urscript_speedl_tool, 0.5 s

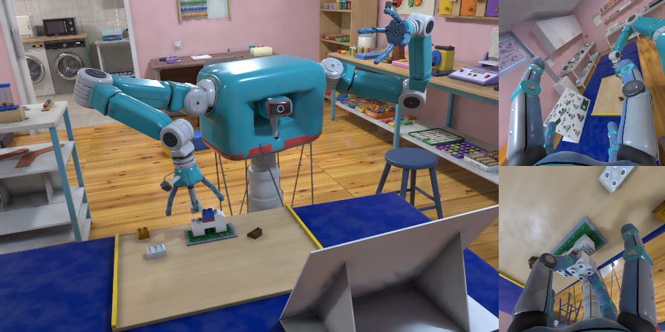R -183 542 1078, 11 99 4, -25 -1 97, 25, tips 0 -18 122, 76 0 122, 0 20 122, -76 0 122. L 378 140 1301, -74 7 -66, -66 -21 72, 126, tips 0 73 123, 73 0 123, 0 -73 123, -73 0 123. Base. Camera 658, -2 37 93, 100 6 0

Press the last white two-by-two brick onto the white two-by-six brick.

speedl(in_tool([0.006, -0.002, 0.029, 0.00, 0.00, 0.00]), a=5) # right
rq_move(234) # right
set_thumb([0.000, 0.000, 0.000]) # right
set_index([0.000, 0.000, 0.000]) # right
set_middle([0.000, 0.000, 0.000]) # right
set_ring([0.000, 0.000, 0.000]) # right
speedl(in_tool([0.000, 0.000, 0.000, 0.00, 0.00, 0.00]), a=5) # left
rq_move(0) # left
set_thumb([0.000, 0.000, 0.000]) # left
set_index([0.000, 0.000, 0.000]) # left
set_middle([0.000, 0.000, 0.000]) # left
set_ring([0.000, 0.000, 0.000]) # left
set_base([0.000, 0.000, 0.000])
